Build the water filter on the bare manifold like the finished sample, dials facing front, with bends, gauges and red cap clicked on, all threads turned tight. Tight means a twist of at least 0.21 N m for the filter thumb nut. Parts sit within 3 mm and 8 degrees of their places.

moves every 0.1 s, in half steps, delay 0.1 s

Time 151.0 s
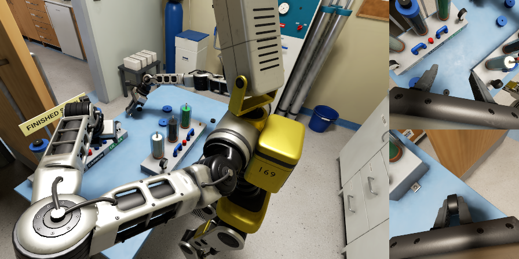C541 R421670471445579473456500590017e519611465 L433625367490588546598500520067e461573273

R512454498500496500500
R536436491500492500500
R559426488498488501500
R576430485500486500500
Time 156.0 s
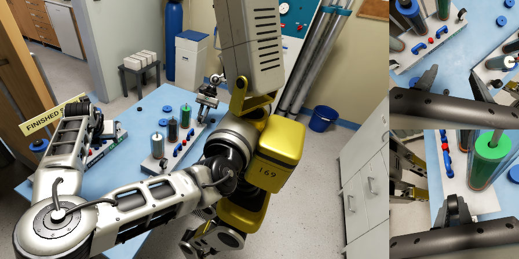C541 R520660448472579445411500545017e605597479 L433625367490588547598500520067e461573273

hold
R500528500
hold
R500526500
R500518500
R500508500
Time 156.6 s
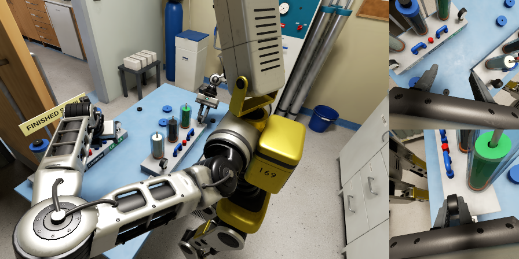C541 R520660448472579445411500545017e605597479 L433625367490588547598500520067e461574273

R500502500
R500498500
R500494500
R498492501
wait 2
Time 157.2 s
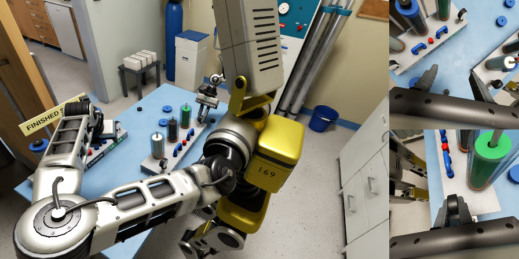C541 R520660448472579445411500545017e605597479 L433625367490588546598500520067e461574273

R500500500
hold
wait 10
R500500500500500500512
hold
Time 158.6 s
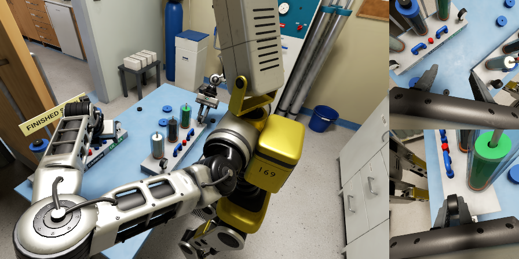C541 R520660448472579445411500545017e605597479 L433625367490588546598500520067e461574273

hold
hold
hold
hold
R500480500
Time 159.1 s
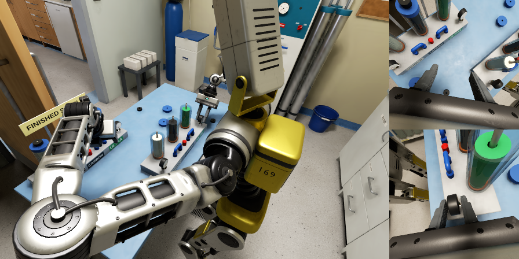C541 R520660448472579445411500545029e605597479 L433625367490588546598500520067e461574273

R500456500
R501430502502502499500
R498410501502504499540
R488402502503504498540
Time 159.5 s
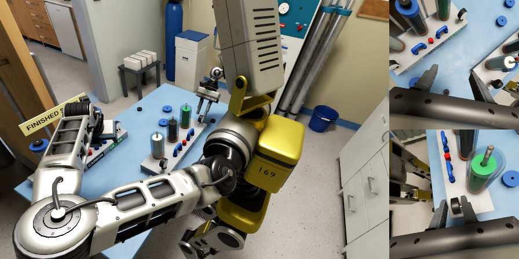C541 R520646448471579446412500547044e608595478 L433625367490588546598500520067e461574273

R472406504503504498528
R448418509503504498500
R424434512503504498500
R408456515504506495500
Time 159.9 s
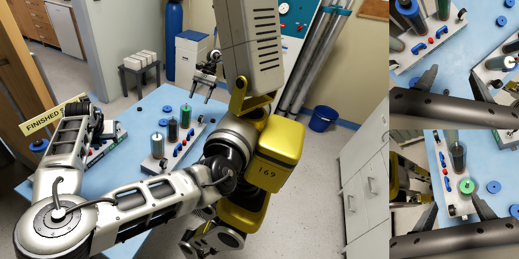C541 R510628450471582450413500549072e596595483 L433625367490588546598500520067e461574273

R400478514505506497500e396492526
R399498515503506498500e399490515
R399516515503506498500e402496509
R401536516506506499500e410504502
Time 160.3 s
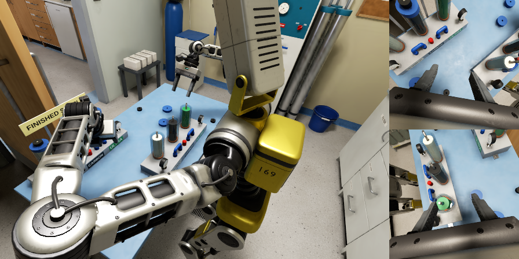C541 R487626454472584454415501553072e574594488 L433625367490588546598500520067e461574273

R410554516506506499500e423508497
R430576514503506498500
R450592509503506498500
R474604507506506499500
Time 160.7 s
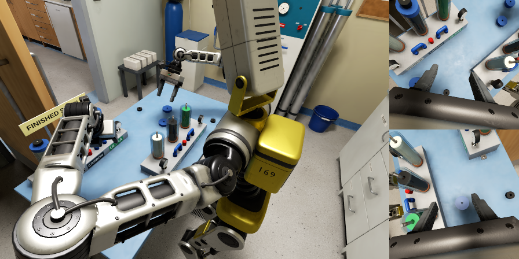C541 R472641457472586457418501557072e559597487 L433625367490588546598500520067e461574273

R491608505506506499500
R499606503503504498500
R501600502503504498500
R501576502504504500500
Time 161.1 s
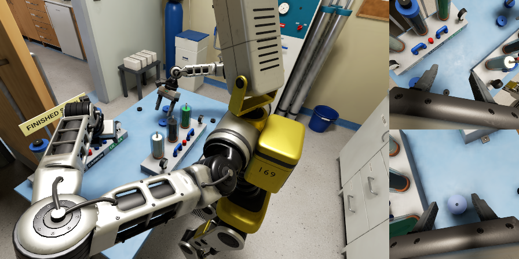C541 R470664457472588461420501560072e557605486 L433625367490588546598500520067e461574273

R503546501
R501522502502502499500
hold
R500500500
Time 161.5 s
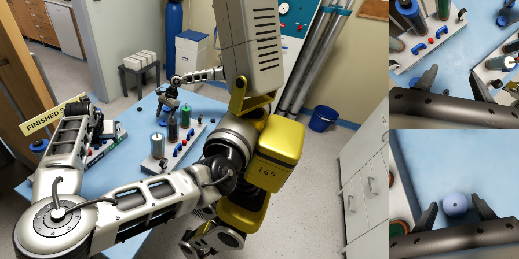C541 R470670457472588463421500561072e556607485 L433625367490588546598500520067e461574273

hold
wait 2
R502512499
R502524499500500500495
R502528499e495504498
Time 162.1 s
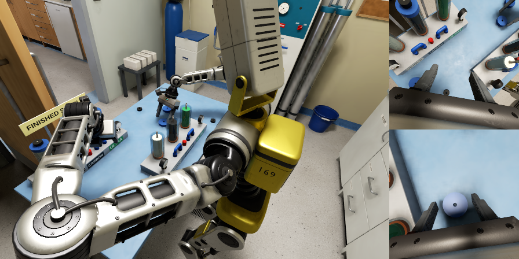C541 R471672457472588463421500561072e556608485 L433625367490588546598500520067e461574273

R501522502
R500512500
hold
R500500500
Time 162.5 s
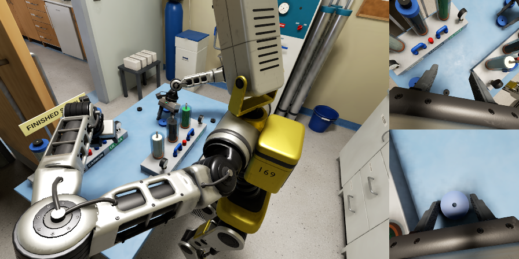C541 R471676457472588463421500561067e556609485 L433625367490588546598500520067e461574273

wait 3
R500500500500500500460
R500500500500500500460
R500500500500500500460
R500500500500500500490
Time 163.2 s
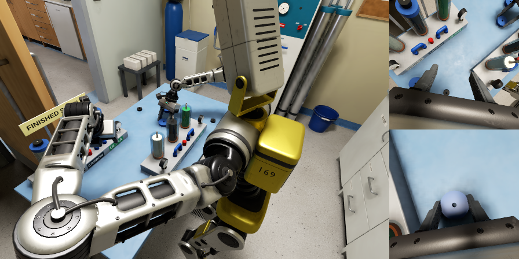C541 R471676457472588463421500561053e556609485 L433625367490588546598500520067e461574273

R500492500500500500490
R500478500500500500490
R501454497
R504430491
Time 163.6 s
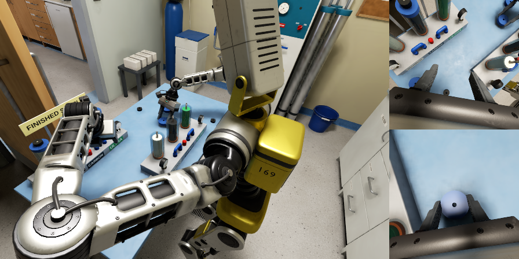C541 R471671457472588463421500561053e557607486 L433625367490588546598500520067e461574273

R507412480
R513408470
R517412461
R518414454
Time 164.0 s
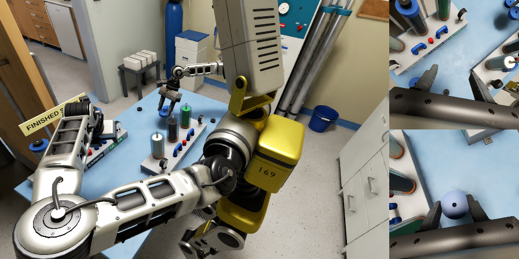C541 R473651451471588463421500561053e560600487 L433625367490588546598500520067e461574273

R521418447
R523422442e502464499
R524426436
R527432433
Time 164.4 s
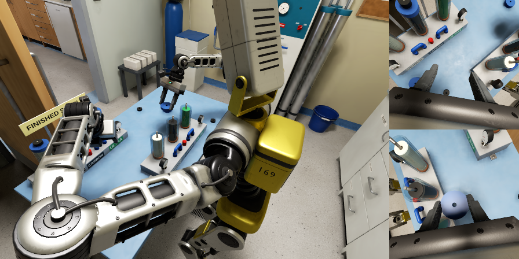C541 R478634438471589463421500561053e560593487 L433625367490588546598500520067e461574273

R529440429
R530450426
R528472432
R523500446
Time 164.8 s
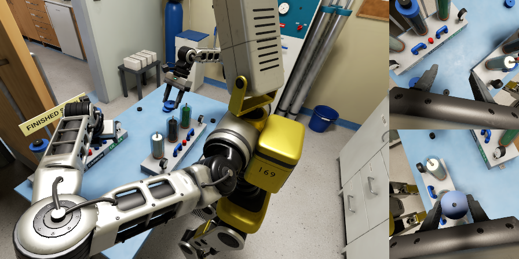C541 R485623423472589463421500561053e557588486 L433625367490588546598500520067e461574273

R514518467
R506528485
R500524496
R500512500
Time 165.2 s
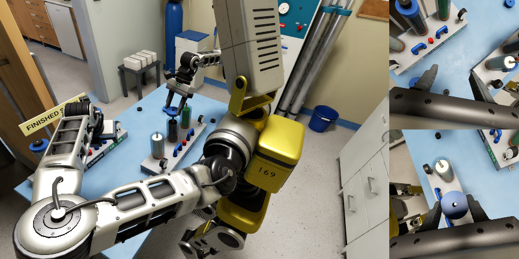C541 R486628418472588463421500561053e555589486 L433625367490588546598500520067e461574273

hold
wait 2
R500502500
R500506500
R501510502
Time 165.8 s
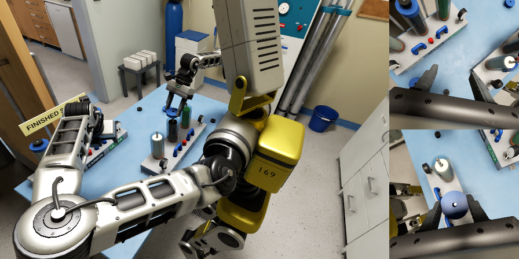C541 R486629418472588463421500561053e556590486 L433625367490588546598500520067e461574273

R501510502
R500510500
R500512500
R500512500
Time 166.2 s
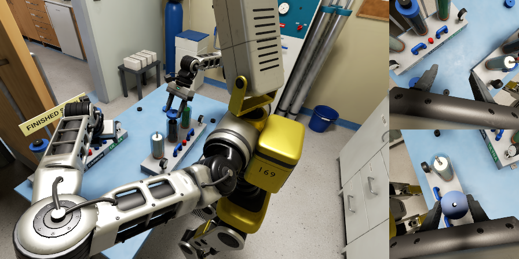C541 R486631418472588463421500561053e556591486 L433625367490588546598500520067e461574273

R500510500
R500510500
R500510500
R500510500
